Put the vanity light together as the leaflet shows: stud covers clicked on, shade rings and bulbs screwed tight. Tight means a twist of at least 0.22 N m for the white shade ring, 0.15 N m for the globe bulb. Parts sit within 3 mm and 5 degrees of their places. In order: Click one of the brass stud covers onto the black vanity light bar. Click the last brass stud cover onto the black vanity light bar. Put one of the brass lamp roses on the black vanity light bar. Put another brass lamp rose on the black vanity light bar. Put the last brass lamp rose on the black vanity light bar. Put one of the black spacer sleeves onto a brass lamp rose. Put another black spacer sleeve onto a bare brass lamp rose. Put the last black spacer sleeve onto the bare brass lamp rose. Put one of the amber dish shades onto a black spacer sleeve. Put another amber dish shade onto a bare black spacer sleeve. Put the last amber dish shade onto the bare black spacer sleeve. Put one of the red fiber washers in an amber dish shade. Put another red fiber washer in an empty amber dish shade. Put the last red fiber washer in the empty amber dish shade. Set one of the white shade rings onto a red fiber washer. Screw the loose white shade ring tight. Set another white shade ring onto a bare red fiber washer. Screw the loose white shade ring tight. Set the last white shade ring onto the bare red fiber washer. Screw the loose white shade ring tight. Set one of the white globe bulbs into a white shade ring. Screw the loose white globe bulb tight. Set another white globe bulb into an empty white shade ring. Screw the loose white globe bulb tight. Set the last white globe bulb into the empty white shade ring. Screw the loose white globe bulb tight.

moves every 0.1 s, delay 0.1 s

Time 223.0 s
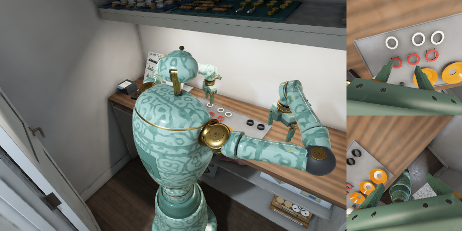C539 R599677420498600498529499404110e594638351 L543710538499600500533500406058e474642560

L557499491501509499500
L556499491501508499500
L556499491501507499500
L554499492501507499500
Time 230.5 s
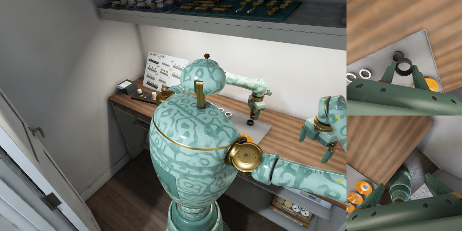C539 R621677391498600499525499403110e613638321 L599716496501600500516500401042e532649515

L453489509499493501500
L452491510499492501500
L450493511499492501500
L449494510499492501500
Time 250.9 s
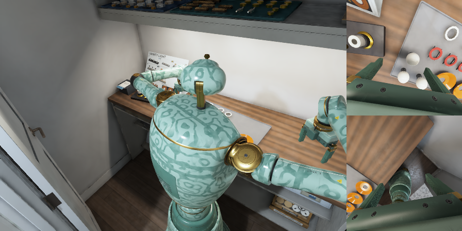C539 R621677391498600498525499403110e613639322 L497710552500600501584500445110e431651525

L547500473499503500500
L546500472499503500500e523494526
L545499470500504499500e527493525
L543499469500504499500
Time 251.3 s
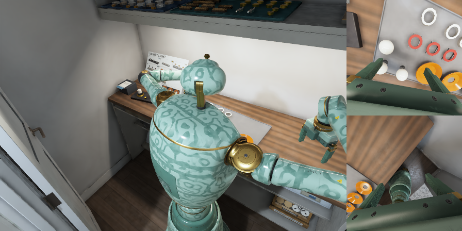C539 R621677391498600498525499403110e613638322 L515711532499600500581501441110e443651532

L542500466500503500500
L541500466500503500500
L541500465499503500500
L540502464499503500500
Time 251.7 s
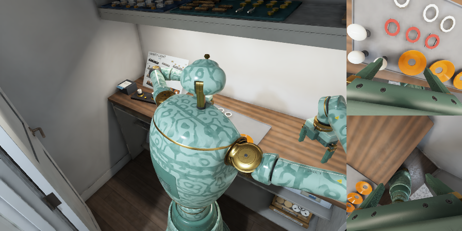C539 R621677391498600498525499403110e613639322 L528711513500600501577501437110e460648537

L540503464500503500500
L540506465500503499500
L539510466500503499500
L535516469500503500500
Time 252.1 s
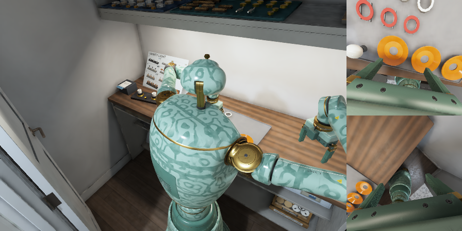C539 R621677391498600498525499403110e613639322 L539712493500600501575501433110e484647539

L529522475
L519523483500502499500
L508519492
L502513498
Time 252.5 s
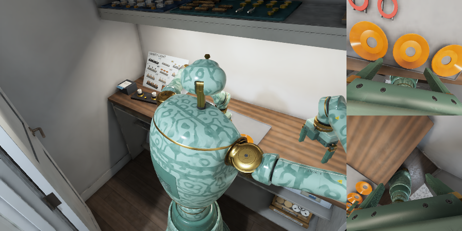C539 R621677391498600498525499403110e613639322 L547720478500600501572501431110e503651534

L500507500
hold
hold
hold
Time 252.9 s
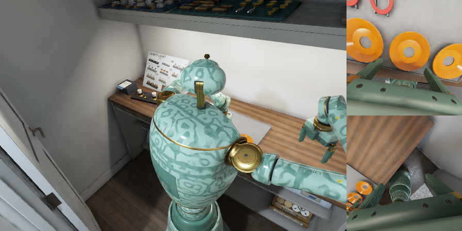C539 R621677391498600499525499403110e613639322 L548724477500600500572500431110e504654534

L500500500
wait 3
L502503499
L504508499
L505514499
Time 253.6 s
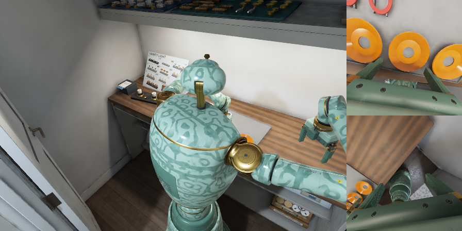C539 R621677391498600499525499403110e613639322 L548725477500600500572500431110e504654534

L505518500
L503514502500499500500
L502508504
L502503504
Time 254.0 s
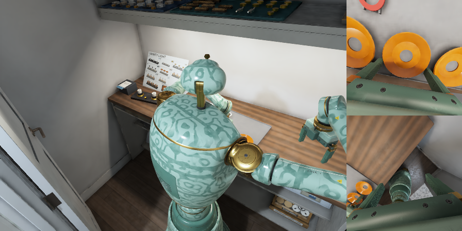C539 R621677391498600498525499403110e613639322 L550732477500600500572500431110e506659532

hold
hold
L500499500500500500491
hold
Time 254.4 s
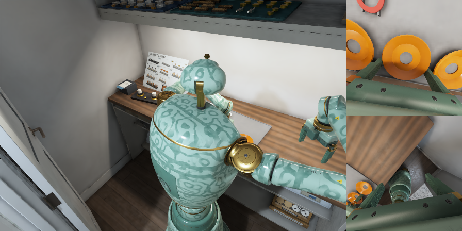C539 R621677391498600499525499403110e613639322 L551732478500600500573500431110e506659532

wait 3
L500500500500500500490
hold
hold
L499494499
L499486500
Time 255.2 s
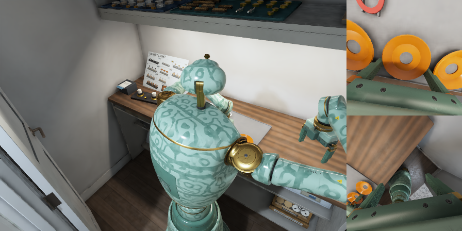C539 R621677391498600498525499403110e613639322 L551732478500600500573500431107e506659532

L499476500
L497468502
L491464508500499500500
L484466514500498500500e473480500
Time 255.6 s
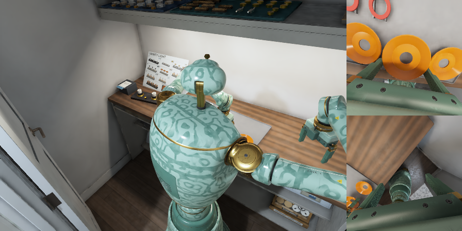C539 R621677391498600499525499403110e613639322 L550721479500600500573500431107e505652533

L477471520500498500500
L471478525499498500500
L467485530499497500500
L464490533500497501500
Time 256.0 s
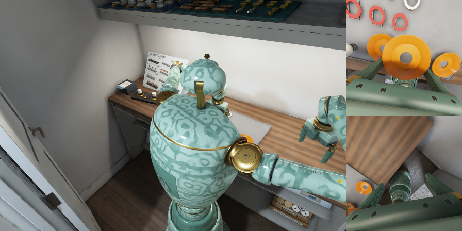C539 R621677391498600499525499403110e613639322 L544710492501600499575499434107e490645537

L461495535500497501500
L460498536500497500500
L458500535500497500500
L457500533500497501500
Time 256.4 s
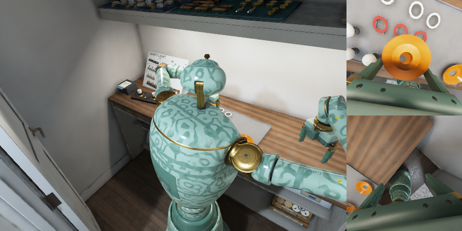C539 R621677391498600499525499403110e613639321 L533708511501600499578499437107e468646539

L455500531501497501500
L454500530501497500500
L453501528500497500500
L451501526500497500500
